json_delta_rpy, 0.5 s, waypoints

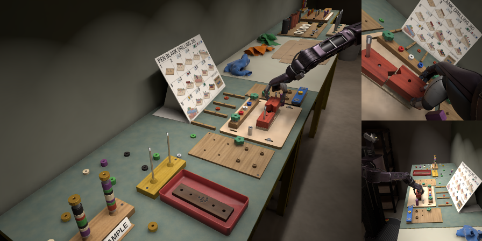R 517 -94 65, -2 6 -100, 95 30 -1, 41, tips 12 12 104, 20 66 105, 5 66 105, -9 36 47, -18 35 42. Base. Camera -28 862 588, 67 -55 -51, -65 -76 -5

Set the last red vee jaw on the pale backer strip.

{"arm": {"position": {"x": -0.2, "y": 0.2, "z": -25.4}, "rotation": {"roll": 0.0, "pitch": -0.1, "yaw": 0.0}, "grip": 0.33, "thumb": {"thumb_x": 2.2, "thumb_y": 22.1, "thumb_z": -4.9}, "index": {"index_x": -1.0, "index_y": -12.0, "index_z": -2.0}, "middle": {"middle_x": -0.5, "middle_y": -11.4, "middle_z": -2.9}, "ring": {"ring_x": 0.3, "ring_y": -0.2, "ring_z": 0.2}, "little": {"little_x": 0.5, "little_y": -0.4, "little_z": 0.3}}, "base": {"forward": 0.0, "left": 0.2, "turn_left": 0.0}}
